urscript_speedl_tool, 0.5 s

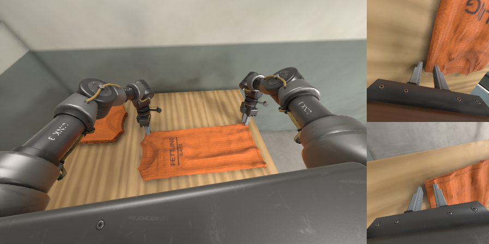R 400 681 459, 3 93 -36, 10 -36 -93, 27. L -217 681 388, 3 93 -36, 10 -36 -93, 27. Base. Head -8 56. Camera 707, 0 83 56, 100 0 0

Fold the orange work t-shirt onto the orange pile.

speedl(in_tool([0.001, -0.023, -0.046, 0.26, 0.01, 0.05]), a=5) # right
rq_move(192) # right
speedl(in_tool([-0.001, -0.024, -0.045, 0.26, 0.01, 0.05]), a=5) # left
rq_move(192) # left
set_base([0.000, 0.000, 0.000])
set_head([0.00, 0.00])
